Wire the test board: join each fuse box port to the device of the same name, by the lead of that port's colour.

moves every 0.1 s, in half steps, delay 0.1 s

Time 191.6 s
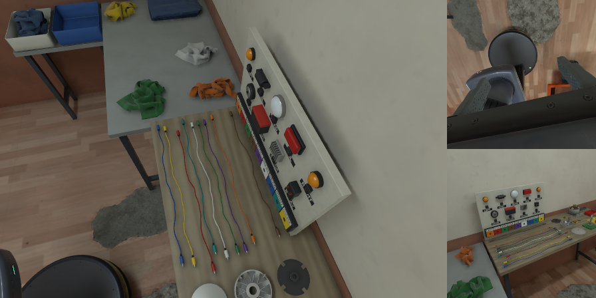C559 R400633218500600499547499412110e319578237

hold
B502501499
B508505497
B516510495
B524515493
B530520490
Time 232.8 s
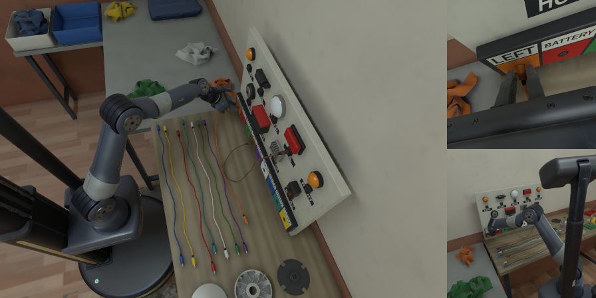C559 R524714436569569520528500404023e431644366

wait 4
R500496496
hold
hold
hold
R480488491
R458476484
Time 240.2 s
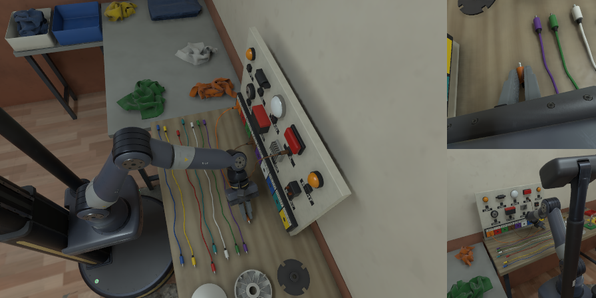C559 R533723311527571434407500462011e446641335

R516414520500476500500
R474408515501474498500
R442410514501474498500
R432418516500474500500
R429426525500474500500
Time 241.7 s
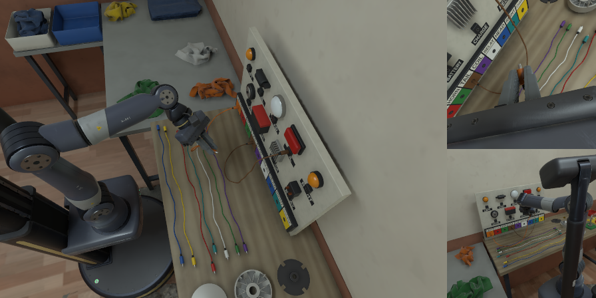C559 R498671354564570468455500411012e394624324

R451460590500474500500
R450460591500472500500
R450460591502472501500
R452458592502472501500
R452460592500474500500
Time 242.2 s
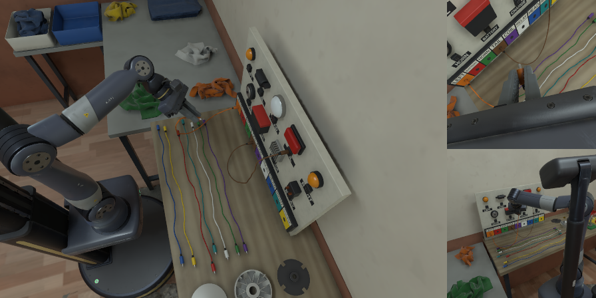C559 R486661376569570483477500403012e392624321

R450460591500474500500
R452460592500474500500
R462460595502472501500
R477462597502472501500
R511468593500472500500
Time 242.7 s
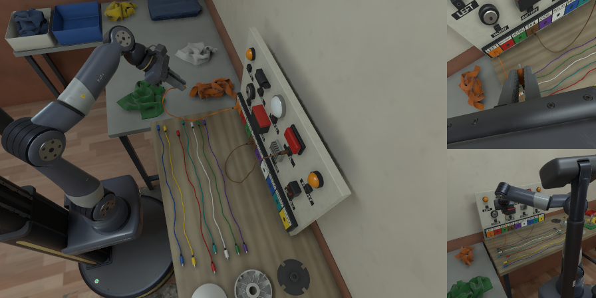C559 R473649404571571503504500400012e396624327

R546476587500474500500
R579488568503474499500
R595496547503474499500
R605500532501484498500
R606502528501494498500
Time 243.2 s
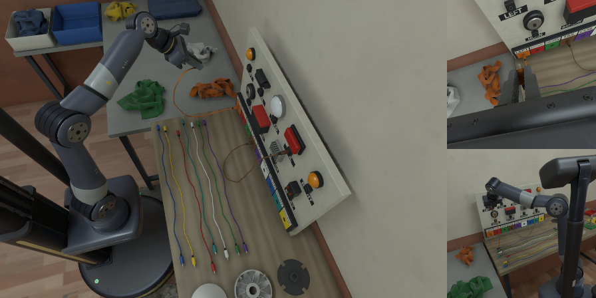C559 R490645423568571519527500404012e405627343

R606506528
R599504527
R580504521
R557502513
R529498505
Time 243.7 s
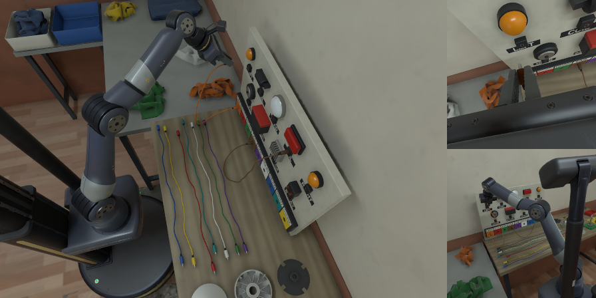C559 R515647431568571520528500404012e423637359

hold
hold
hold
hold
hold
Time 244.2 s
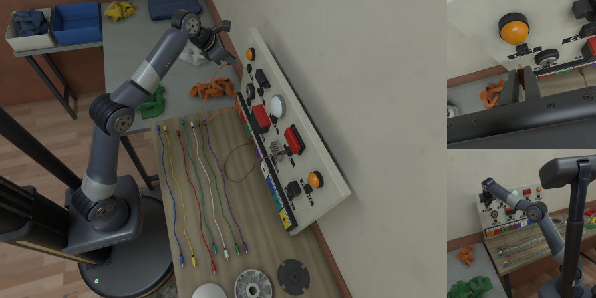C559 R517647431568571520528500404012e427639361

hold
R500496496
hold
hold
hold
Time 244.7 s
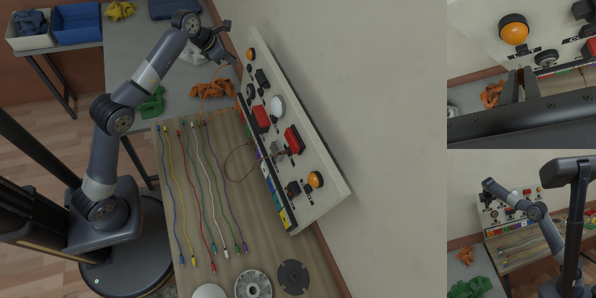C559 R517646431568571520528500404012e427639361

hold
hold
R506514497500500504500
R515530494498500508500
R521536495497500510500
R521530495498500508500
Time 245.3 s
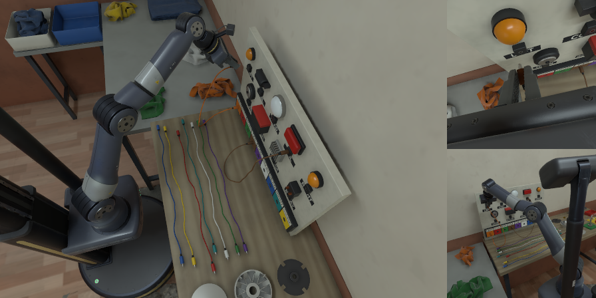C559 R520651431565573519528500404012e428640362

R519520499499500506500
R518508501
R518502501
R515500501500500500500
R512498502
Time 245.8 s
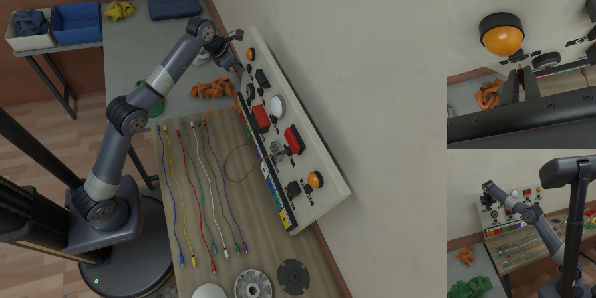C559 R525655431562576518528500404012e434646366

R512498502
R513496500
R513498500
R513498500
R513498500
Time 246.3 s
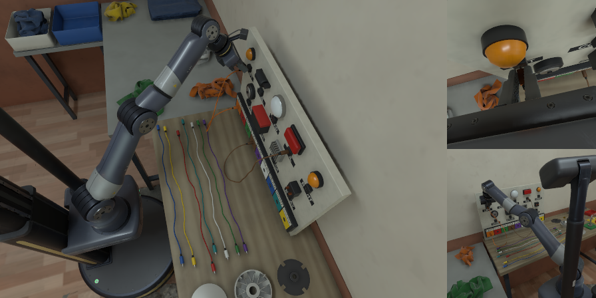C559 R528655432561577518528500404012e440652370

hold
hold
hold
hold
hold
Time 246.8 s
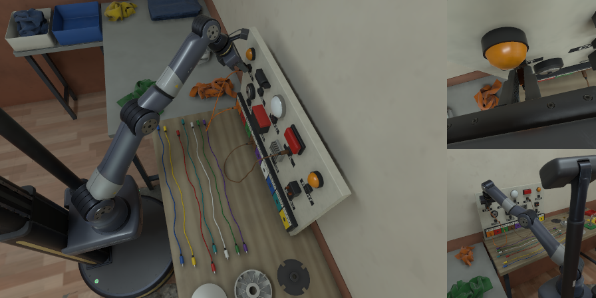C559 R528655432561577518528500404012e441654371

hold
R513500498
R514500499
hold
R514500499
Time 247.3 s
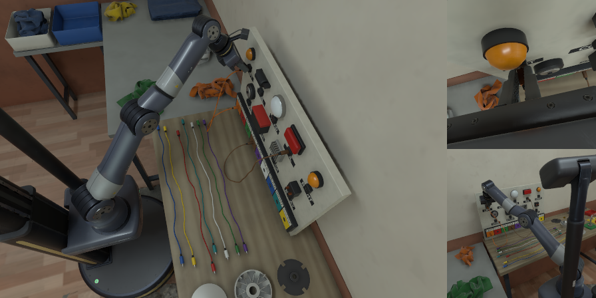C559 R528655432561577518528500404012e441654371

hold
hold
R516502500502500496500
R519502499
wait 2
R500500496
R484500491
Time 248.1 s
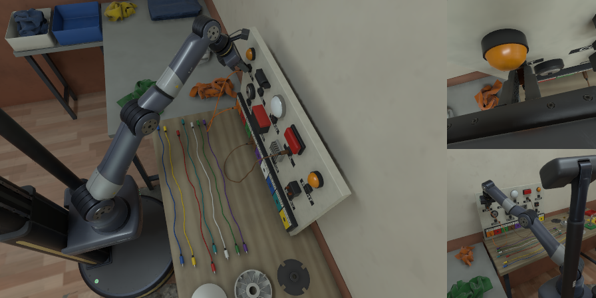C559 R528655432561577519529500404012e442654371

R479500489
hold
hold
hold
hold
R489500492
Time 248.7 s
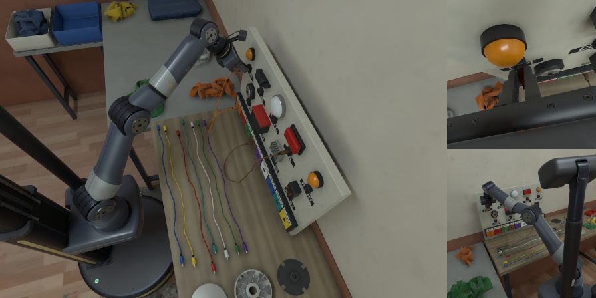C559 R528655432564574520529501404012e436646366

R492500493
R497500494
R500500496
R504500497
R508500498
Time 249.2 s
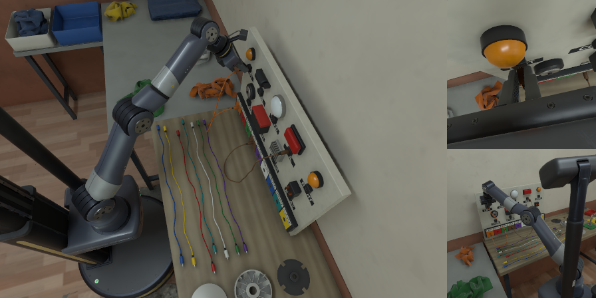C559 R528655432563576519529501404012e438649368

R512500500
R516500500
R516502500
R516502500
hold
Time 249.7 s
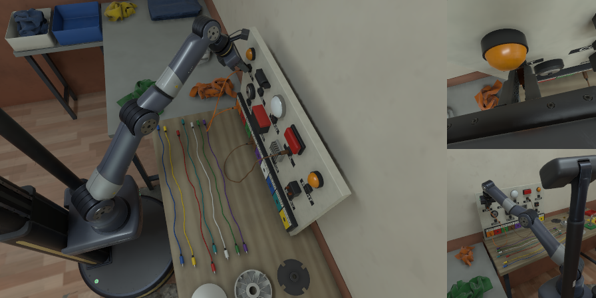C559 R528655432562577519529500404012e441653371

hold
R497502494
R479502489
R475502487
hold
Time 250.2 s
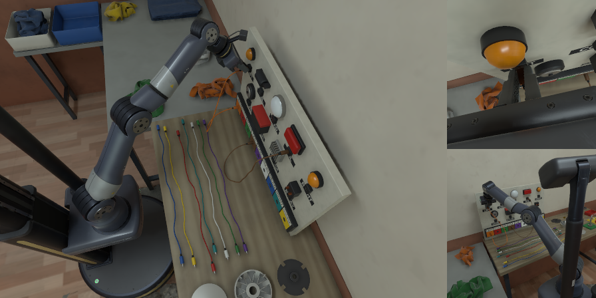C559 R528655432564574520529501404012e437647366

hold
hold
hold
R497496496500500500500 B500500500
hold
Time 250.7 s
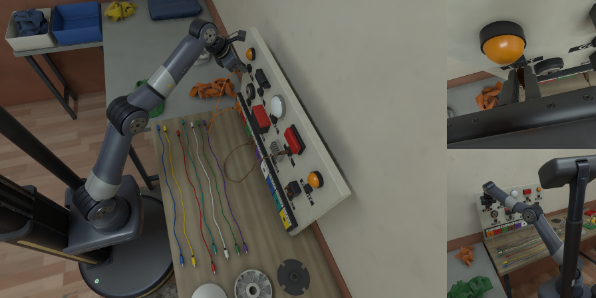C559 R527655432564574520529501404012e435645365

hold
hold
R499498497500500500500
hold
hold
hold
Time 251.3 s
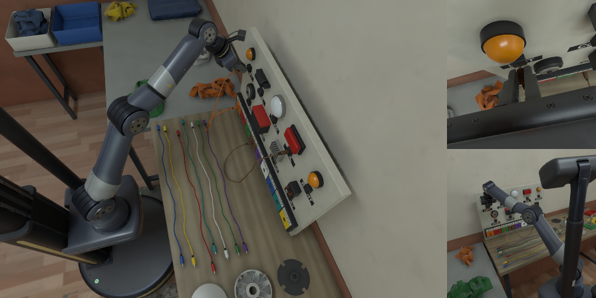C559 R527655432564575520529501404012e435646366

R499498497
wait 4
R499498497500500500511
hold
hold
hold
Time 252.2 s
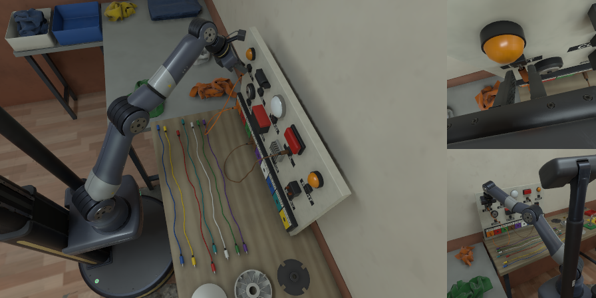C559 R527655432564575520529501404023e435646366

hold
hold
hold
hold
R497498496499502502500
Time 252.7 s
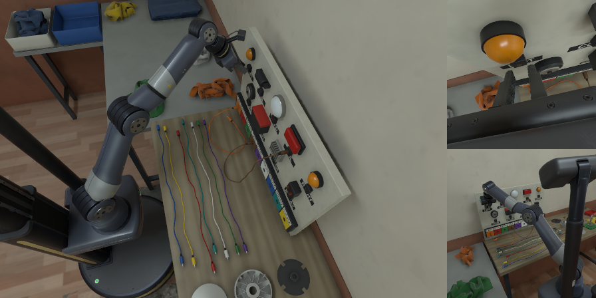C559 R527655432564575520529501404023e435646366

R496498495498502504500
R497500496
hold
hold
R476488489
